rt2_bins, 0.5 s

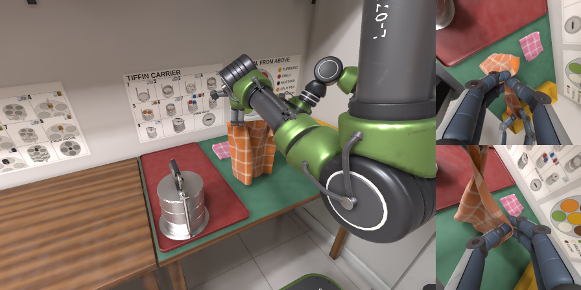R 440 23 262, 72 28 -63, 68 -45 57, 0, tips 0 -2 145, 12 4 147, -12 4 148. L 454 157 290, 36 -16 -92, 79 -48 39, 0, tips 0 4 146, 12 -5 146, -12 -5 148. Base. Camera -114 466 570, 80 -33 -50, -40 -92 -4

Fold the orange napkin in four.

0 130 131 143 92 129 132 255 128 128 128 128 128 128 128 128 128 123 132 131 121 130 131 254 128 128 128 128 128 128 128 128 128 128 128 128
